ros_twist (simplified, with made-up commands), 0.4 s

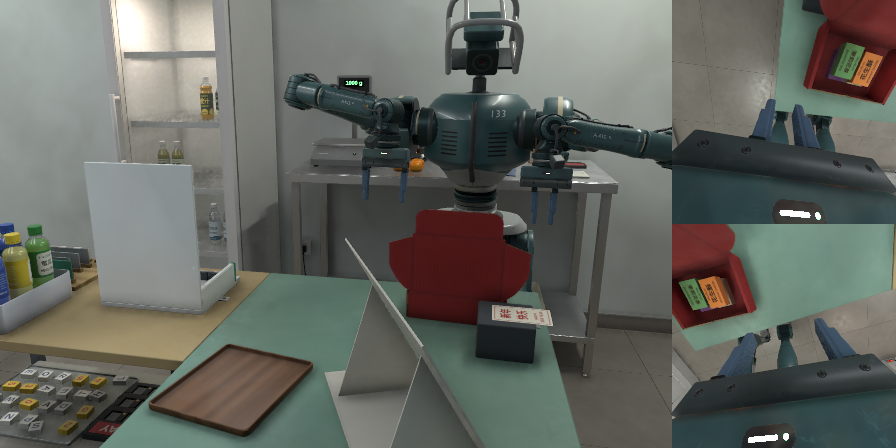R 367 -190 247, 13 -1 -99, 0 -100 2, 82. L 361 187 215, 15 0 -99, 0 -100 0, 25. Base. Camera 1738 147 559, -91 -31 -26, -32 95 -1

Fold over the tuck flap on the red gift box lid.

right_twist: {linear: {x: 0.034, y: 0.032, z: -0.047}, angular: {x: 0.52, y: 0.31, z: -0.46}}
right_gripper: {position: 0.074}
left_twist: {linear: {x: 0.125, y: 0.017, z: -0.018}, angular: {x: -0.38, y: -0.13, z: 0.53}}
left_gripper: {position: 0.034}
cmd_vel: {linear: {x: 0.000, y: 0.000}, angular: {z: 0.000}}
